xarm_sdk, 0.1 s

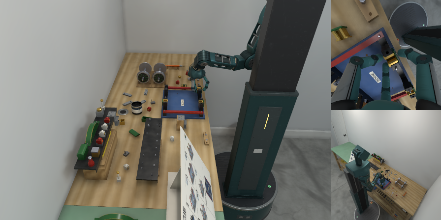R 66 348 65, 6 -11 -99, -86 -51 0, 32, tips 0 -17 151, 35 20 153, -13 8 151. Base. Camera -1265 501 854, 81 2 -58, 3 -100 1
arm.set_servo_cartesian([66.0, 347.9, 64.9, 179.9, -7.1, -59.5])
arm.set_gripper_position(184)
arm.move_thumb(0.0, -17.0, 150.6)
arm.move_index(35.1, 20.2, 152.9)
arm.move_middle(-13.4, 7.7, 151.1)
base.move(0.0, 0.0, 0.0)

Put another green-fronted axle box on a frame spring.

arm.set_servo_cartesian([66.0, 348.1, 65.6, 180.0, -7.0, -59.5])
arm.set_gripper_position(411)
arm.move_thumb(0.0, -39.0, 152.6)
arm.move_index(47.1, 27.2, 152.9)
arm.move_middle(-37.3, 21.7, 152.1)
base.move(-0.1, 0.0, 0.0)
